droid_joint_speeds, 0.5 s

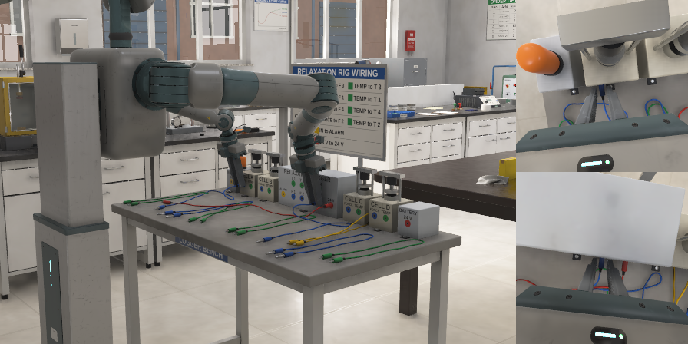R joints 88 17 -113 81 -105 60 -109, 725 -73 50, 26 0 -96, 0 -100 0, 23. L joints 82 47 -103 84 -105 60 -137, 724 366 51, 26 1 -97, 1 -100 -1, 23. Torso joints 783. Base. Camera -837 -1776 542, 60 78 -17, 79 -61 -1

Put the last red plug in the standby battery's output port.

[0.08, 0.04, 0.01, 0.15, 0.01, 0.09, 0.15, 0.82, 0.07, 0.08, 0.01, 0.16, -0.01, 0.09, 0.10, 0.82, 0.000, 0.000, 0.000, 0.000]
